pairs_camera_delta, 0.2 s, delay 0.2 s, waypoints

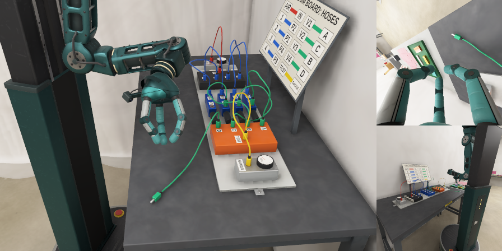R -58 30 829, 11 98 -15, 76 2 65, 24, tips 0 -20 152, 17 10 152, -18 10 153. Base. Camera 647, 0 -84 -54

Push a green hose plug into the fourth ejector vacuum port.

position x=+1 y=+38 z=+19 rotation rx=+1.2 ry=-8.1 rz=+10.3 grip=-1 thumb thumb_x=+0 thumb_y=+0 thumb_z=+0 index index_x=+1 index_y=+0 index_z=+0 middle middle_x=+0 middle_y=+0 middle_z=+0
